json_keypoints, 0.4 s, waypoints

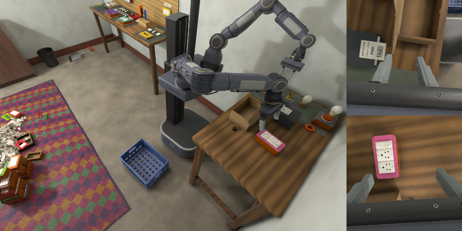R 619 -170 213, 32 -3 -95, -20 -98 -4, 110. L 543 184 243, -1 -43 -90, -100 5 -1, 41. Base. Camera 603 -866 856, -44 48 -76, 74 68 0
{"right": {"points": [580.9, -167.4, 326.5, 632.6, -106.8, 215.7, 606.2, -234.0, 210.1]}, "left": {"points": [544.7, 235.2, 351.7, 512.6, 185.4, 243.0, 574.0, 182.1, 243.7]}, "base": [0.0, 0.0, 0.000]}

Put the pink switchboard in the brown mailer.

{"right": {"points": [639.7, -108.5, 252.8, 674.7, -49.1, 135.1, 648.1, -176.3, 134.7]}, "left": {"points": [576.0, 209.8, 343.9, 547.2, 171.2, 231.4, 594.7, 165.7, 231.3]}, "base": [-0.1, -0.3, 0.000]}
